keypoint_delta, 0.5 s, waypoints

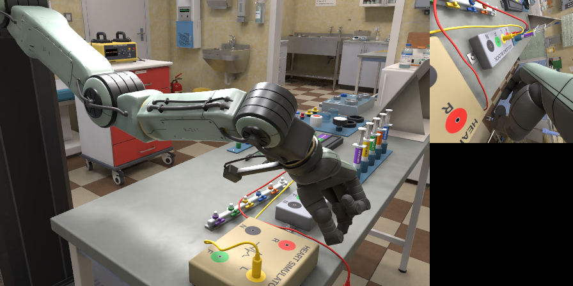R 216 336 490, 40 84 -35, 54 9 83, 6, tips 22 39 129, 24 74 130, 8 52 89, -13 48 80. Base. Camera 375, 0 33 94, 100 -1 0

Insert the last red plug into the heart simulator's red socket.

R501537501t499500500i500500500m500500500r500500500 B500500500
